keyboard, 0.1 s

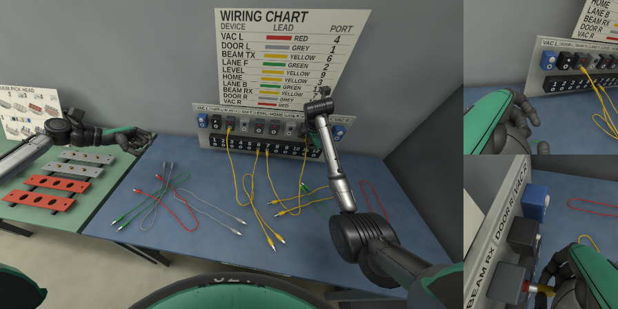R 303 421 496, -22 81 55, 88 41 -25, 1, tips 15 34 106, 19 56 108, 7 45 62, -10 42 56, -22 42 51. L -290 378 393, 73 65 -21, -24 -5 -97, 11, tips 17 -28 106, 17 -66 108, 6 -43 74, -10 -40 66, -22 -39 60. Base. Head 0 45. Camera 595, 0 72 70, 100 0 0

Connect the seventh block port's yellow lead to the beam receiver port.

R> r1 w2 x1
